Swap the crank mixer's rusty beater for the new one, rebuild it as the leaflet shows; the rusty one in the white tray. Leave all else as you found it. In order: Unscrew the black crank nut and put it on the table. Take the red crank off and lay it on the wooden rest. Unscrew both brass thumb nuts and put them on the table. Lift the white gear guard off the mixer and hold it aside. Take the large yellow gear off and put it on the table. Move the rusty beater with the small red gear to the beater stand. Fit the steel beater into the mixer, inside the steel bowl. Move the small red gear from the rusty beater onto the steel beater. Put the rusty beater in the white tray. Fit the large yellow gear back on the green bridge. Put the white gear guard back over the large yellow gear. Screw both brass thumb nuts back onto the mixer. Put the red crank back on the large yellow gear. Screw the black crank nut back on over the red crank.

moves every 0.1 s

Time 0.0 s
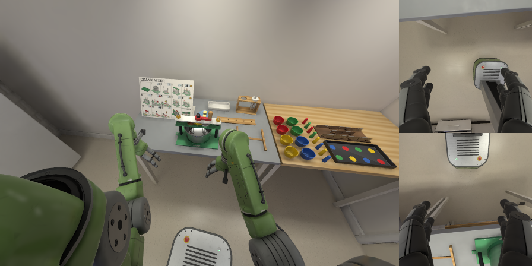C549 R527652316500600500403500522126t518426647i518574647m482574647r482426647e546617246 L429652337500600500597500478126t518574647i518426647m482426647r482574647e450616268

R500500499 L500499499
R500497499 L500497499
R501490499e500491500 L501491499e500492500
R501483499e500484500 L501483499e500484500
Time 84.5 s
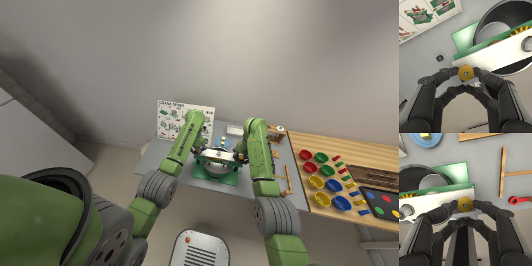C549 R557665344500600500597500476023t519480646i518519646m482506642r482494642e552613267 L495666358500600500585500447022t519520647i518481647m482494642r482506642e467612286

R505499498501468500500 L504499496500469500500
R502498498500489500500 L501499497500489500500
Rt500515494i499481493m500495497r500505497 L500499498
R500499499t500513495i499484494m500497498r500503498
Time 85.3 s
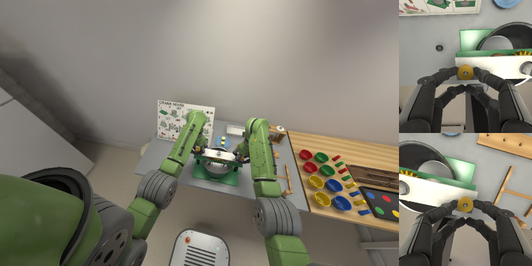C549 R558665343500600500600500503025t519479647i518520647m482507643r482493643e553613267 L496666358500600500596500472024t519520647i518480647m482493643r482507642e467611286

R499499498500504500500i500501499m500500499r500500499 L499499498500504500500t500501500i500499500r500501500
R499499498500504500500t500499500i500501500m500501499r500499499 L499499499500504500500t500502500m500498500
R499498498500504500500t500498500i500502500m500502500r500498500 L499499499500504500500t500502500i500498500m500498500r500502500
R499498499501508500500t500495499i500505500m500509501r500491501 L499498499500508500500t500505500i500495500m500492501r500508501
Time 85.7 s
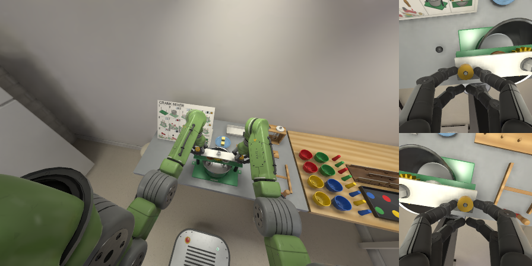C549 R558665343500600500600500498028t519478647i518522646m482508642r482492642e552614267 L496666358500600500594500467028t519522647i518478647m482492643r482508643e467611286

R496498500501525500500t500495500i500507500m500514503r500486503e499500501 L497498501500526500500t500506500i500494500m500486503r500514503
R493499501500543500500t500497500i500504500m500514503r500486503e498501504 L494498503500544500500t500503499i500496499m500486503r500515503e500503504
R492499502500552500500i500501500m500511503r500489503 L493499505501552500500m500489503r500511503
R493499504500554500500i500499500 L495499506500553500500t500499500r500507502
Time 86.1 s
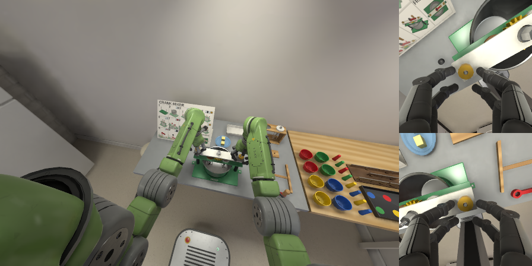C549 R556664344500600500583500444039t519473647i518528646m482522645r482478645e552614268 L494664359500600500561500421038t519527646i518473647m482477646r482522646e467612288

R494500505500554500500 L496500506500554500500m500496501
R496500506500554500500m500502500r500498500 L498499507500554500500r500502500
R497499507500554500500 L500499507500554500500
R499499507500554500500m500501500r500499500 L502499507500554500500
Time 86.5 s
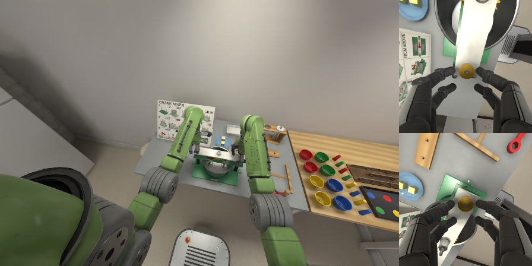C549 R554664347500600500515500401038t519473647i518527646m482526646r482474646e551618272 L493664363500600499484499401038t519527647i518473646m482474647r482526647e467615291

R501499506500554500500 L503499506500554500500
R502499506500555500500 L504499505500555500500
R504499506500554500500 L506499504501554500500
R505499505500554500500 L507500503501554500500
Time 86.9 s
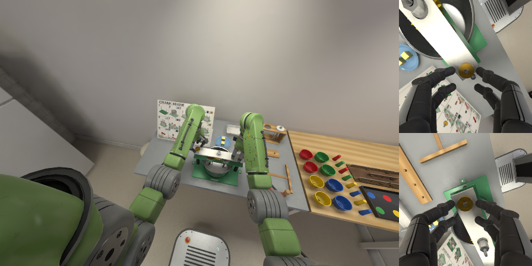C549 R554664350500600500446500416038t519473647i518527646m482526646r482474646e552621276 L495664365500600499422499437038t519527647i518473646m482474647r482526646e469617294

R507499503500554500500 L507499501500554500500
R507500502500553500500 L508499500500554500500
R508500501500554500500 L508499498500554500500
R508499499500554500500e504503503 L508499497500554500500
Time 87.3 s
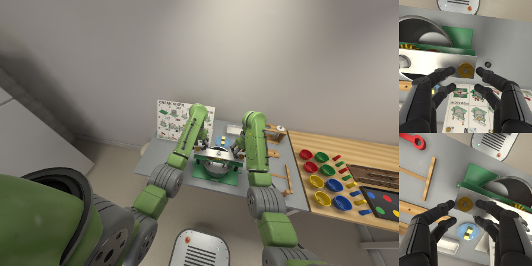C549 R558664352500600500400500493038t519473647i518527646m482526646r482474646e553624279 L498664366500600500403500524038t519527647i518473646m482474647r482526646e471620296

R508499497500554500500 L507500495500554500500
R507499496500554500500e503500499 L506499493500553500500
R507499495500554499500e502496496 L505499492500554500500
R506499493500553499500e502498496 L503499491500554500500e501504497
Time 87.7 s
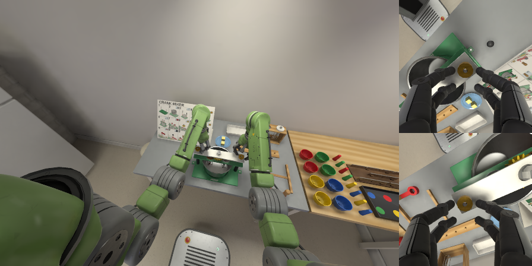C549 R561664351500600500427500568038t519473647i518527646m482526646r482474646e554624277 L501664364500600500452500588038t519527647i518473646m482474647r482526646e472623296

R504499491500554500500e502502496 L502499491500554500500e500501496
R502499491500554500500e501501494 L500499491500554500500e499499494
R501500491500554500500e500499493 L498500491500554500500e498500494
R500499491500554500500e500498493 L496500491500554500500e497500493
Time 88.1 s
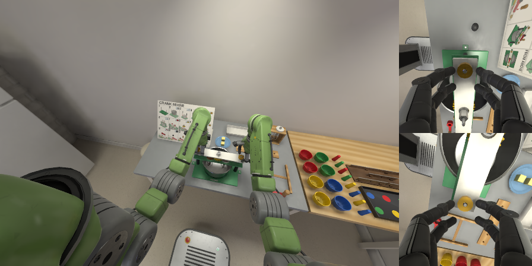C549 R563665348500600500500500600038t519473647i518527646m482526646r482474646e554626274 L502666360500600500531500595038t519527647i518473646m482474647r482526646e471625293

R498500491500554500500e499503494 L495500492500554500500e497502494
R496500492500554500500e498508496 L494500493500554500500e497506496
R494501492500554500500e498510497 L493501494500554500500e497508498
R494500494500550500500e498508498 L493500496500550500500
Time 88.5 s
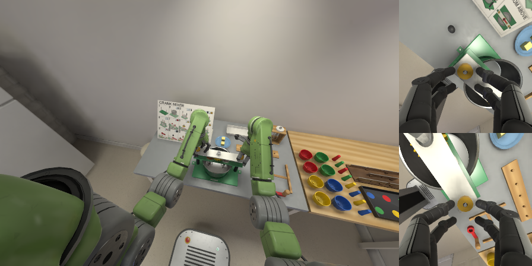C549 R561665345500600500574500568038t519473647i518527646m482526646r482474646e554627272 L499665358500600500591500541038t519527647i518473646m482474647r482526646e470626290

R496500496500531500500 L495499498500531500500
R498499498500511500500 L498500498500511500500
L500499499
hold
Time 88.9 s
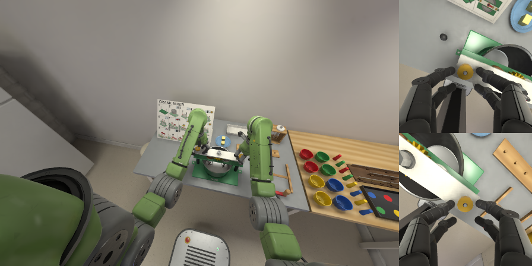C549 R560663344500600500590500545038t519473647i518527646m482526646r482474646e554627271 L498664357500600500599500514038t519527647i518473646m482474647r482526646e469627290

Rt500503500i500498500m500498500r500502500 Lt500497500i500502500m500503500r500498500
R500500499500498500500t500508500i500492500m500492500r500508500 L500499499500498500500t500491500i500508500m500508500r500492500
R500500499500497500500t500512500i500489500m500489500r500511500 L500499499500496500500t500488500i500511500m500512500r500488500
R500499499500496500500t500511500i500489500m500489500r500511500 L500499499500496500500t500492500i500511500m500511500r500489500
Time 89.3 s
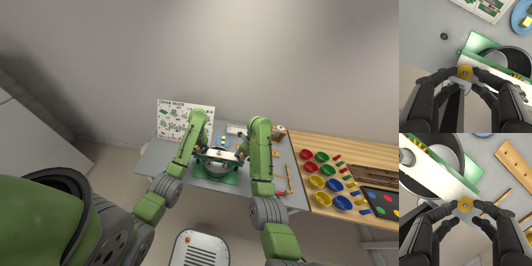C549 R560664344500600500588500547025t519480647i518521647m482518646r482482646e554627271 L498664358500600500598500518024t519519647i518479647m482482647r482518647e469627290

R501499499500496500500t500503499i500496499m500497499r500503499 L500500499500496500500t499500500i500499500m500505500r500495500
R501500499500496500500t500508496i500487495m500491496r500509496 L500500499500496500500t500495498i500505498m500503499r500497499
R501500500500493500500t500514493i500478490m500485492r500515492 L501500499500493500500t500488496i500514495m500510496r500490496
R503499502500475500500t499515493i500478490m500485492r500515492 L504500500500475500500t500482493i500522491m500518491r500482491
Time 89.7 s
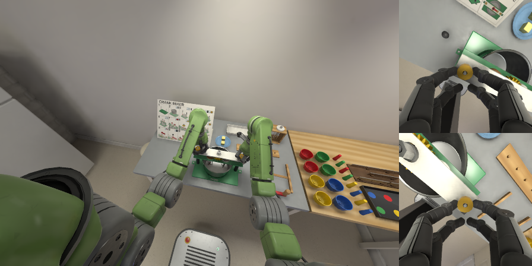C549 R561664344500600500581501558023t519481647i518520646m482507641r482493641e554627272 L499664358500600500595500530023t518518647i518479647m482491645r482510644e470626290

R505499504500456500500t499518493i500476490m500487495r500513495 L506499502500456500500t500481492i500525490m500519491r500482491
R504498505501447500500m500491497r500509497 L506499503500447500500i500526489
R503498506501446500500t500518493i500477491 L505499504500446500500
R502498507500446500500 L504499505500446500500
